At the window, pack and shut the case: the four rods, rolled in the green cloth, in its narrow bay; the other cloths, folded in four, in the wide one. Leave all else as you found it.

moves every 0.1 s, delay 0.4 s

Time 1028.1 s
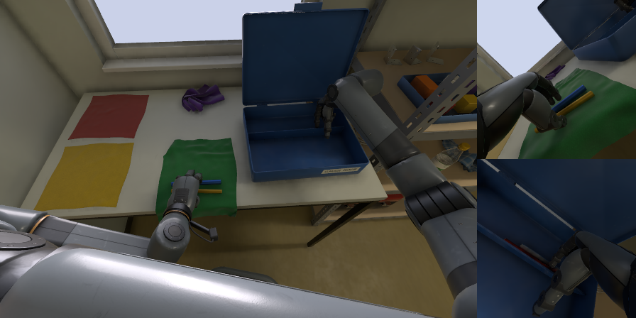C557 R577641378496597475488524596052t522474616i524550624m506536573r488533568e593590278 L470644317499589546500546411034t517480624i526430624m506430625r487460566e386580273 E510556

hold
Lt500498500
Lt499499500
hold
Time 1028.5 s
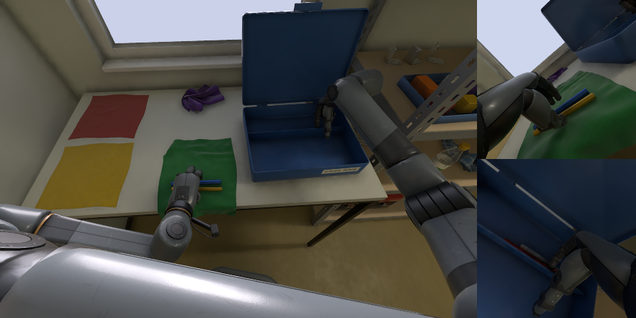C557 R577641378496597475488524596052t522474616i524550624m506536573r488533568e593590278 L470644320500587550501550413032t517478623i526430624m506430625r487460566e387581273 E510556

hold
hold
hold
hold
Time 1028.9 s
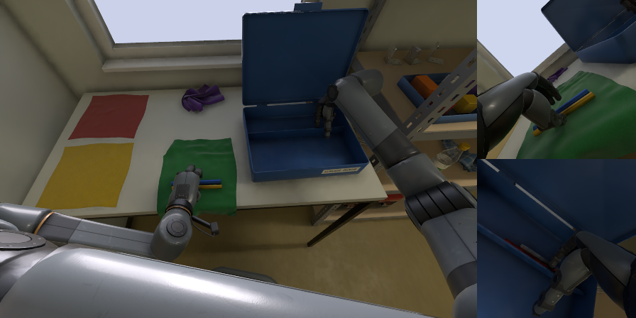C557 R577641378496597475488524596052t522474616i524550624m506536573r488533568e593590278 L470644321500587550501550413030t517477623i526430624m506430625r487460566e387581274 E510556

L500494498
L501486498e498493503
R500501500 L502477500498501499500e495484505
L504472504496503499500
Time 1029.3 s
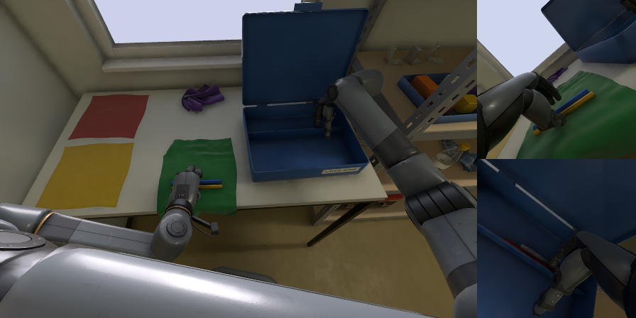C557 R577641378496597475488524596052t522474616i524550624m506536573r488533568e593590278 L470644321500587550501550413030t517477623i526430624m506430625r487460566e387581274 E510556

R500501500 L505476508493504499500
L508484509491505498500e493487495
R500501500 L509488509491505497500e492506476
L512490508491506497500e497533456
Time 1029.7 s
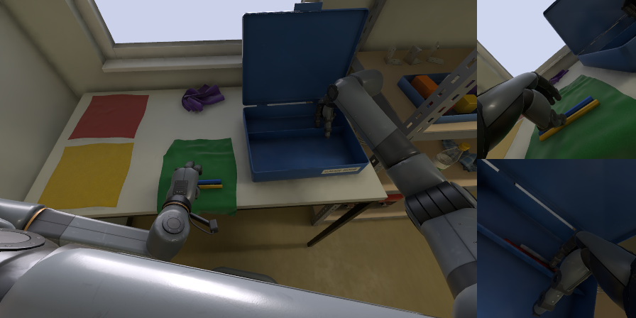C557 R577641378496597475488524596052t522474616i524550624m506536573r488533568e593590278 L470638321501587549501549413030t517477623i526430624m506430625r487460566e386578275 E510556

R500500499 L508491509492505498500e506552442
R500500499 L504492511493503498500e519558442
L503492514492503498500e528553456
R500502500 L508492519490504497500e529540487
